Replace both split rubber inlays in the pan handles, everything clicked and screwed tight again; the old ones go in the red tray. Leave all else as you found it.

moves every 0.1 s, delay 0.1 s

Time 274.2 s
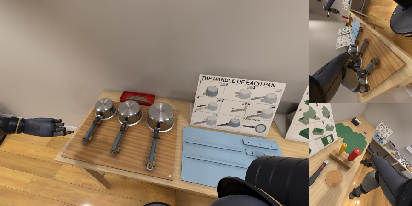C546 R693597269500600501599500486096t515489623i521604625m503604625r488605622l472603603e619586219 L393633330516582556402506519052t515499624i515408625m506457575r490460566l479461559e377590236 E477546

hold
hold
hold
hold
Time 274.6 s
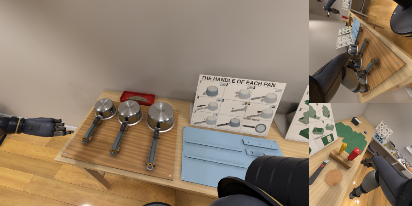C546 R693597269499600500599501486096t515489623i521604625m503604625r488605622l472603603e619587220 L393633330516582556402506519052t515499624i515408625m506457575r490460566l479461559e377590236 E477546

hold
hold
hold
hold
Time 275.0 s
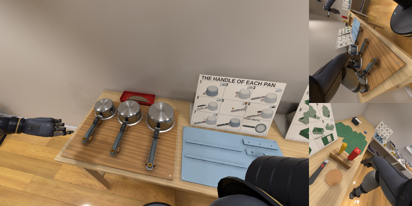C546 R693597269499600500599501486096t515489623i521604625m503604625r488605622l472603603e619587220 L393633330516582556402506519052t515499624i515408625m506457575r490460566l479461559e377590236 E477546

hold
